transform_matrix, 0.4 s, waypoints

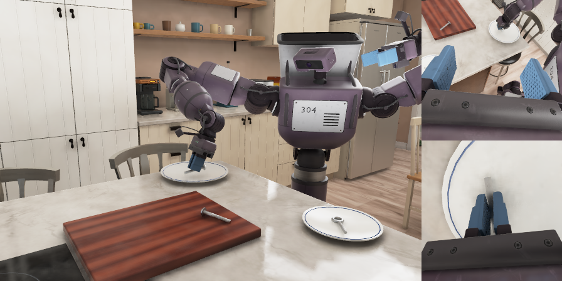R 444 -441 46, 27 -32 -91, -77 -64 -1, 9. L 436 117 418, 17 -94 -31, -98 -17 -2, 94. Camera 1564 -174 405, -96 -18 -22, -18 98 0
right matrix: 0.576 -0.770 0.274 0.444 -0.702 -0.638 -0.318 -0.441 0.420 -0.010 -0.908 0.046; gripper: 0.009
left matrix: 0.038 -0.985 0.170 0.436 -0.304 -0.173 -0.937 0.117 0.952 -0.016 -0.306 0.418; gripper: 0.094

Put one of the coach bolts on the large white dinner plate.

right matrix: 0.579 -0.767 0.278 0.444 -0.698 -0.642 -0.317 -0.441 0.421 -0.010 -0.907 0.033; gripper: 0.036
left matrix: 0.035 -0.984 0.177 0.436 -0.308 -0.179 -0.934 0.117 0.951 -0.022 -0.309 0.418
